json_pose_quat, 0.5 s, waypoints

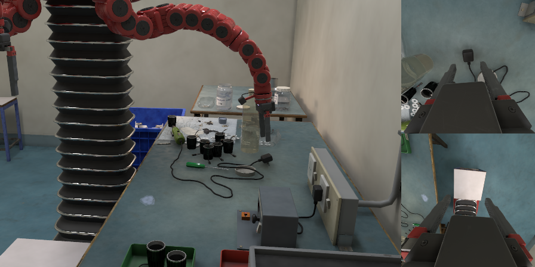R 609 15 383, 0 0 -100, 0 -100 0, 80. L 50 734 120, 0 13 -99, 97 24 3, 56. Camera 1556 603 585, -95 -8 -29, -9 100 2
{"right": {"position": [0.609, 0.015, 0.383], "rotation": [0.000, 1.000, 0.000, -0.001], "gripper": 0.080}, "left": {"position": [0.050, 0.734, 0.120], "rotation": [0.038, -0.614, -0.787, -0.050], "gripper": 0.056}}

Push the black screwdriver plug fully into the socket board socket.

{"right": {"position": [0.610, 0.014, 0.383]}, "left": {"position": [0.051, 0.738, 0.097], "rotation": [0.032, -0.614, -0.787, -0.042]}}
